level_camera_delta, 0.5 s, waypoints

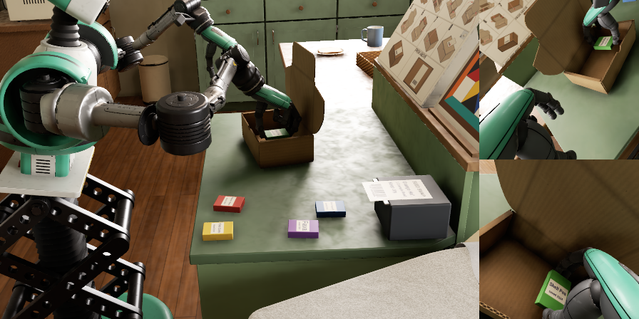R 65 504 1259, -1 100 1, 98 1 20, 53, tips 15 13 124, 23 81 125, 6 81 125, -10 43 56, -22 42 51. L -66 420 1516, 0 100 0, -94 0 33, 57, tips 15 -11 125, 24 -83 126, 6 -83 125, -10 -40 66, -21 -39 60. Base. Camera 567, -2 42 91, 100 5 0

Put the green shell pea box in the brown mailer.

R500543499500500500485t501514498i500493499m500493499r500500500l500500500 L500500500t500500500i501499500m500501500r500500499l500500500 B500500500
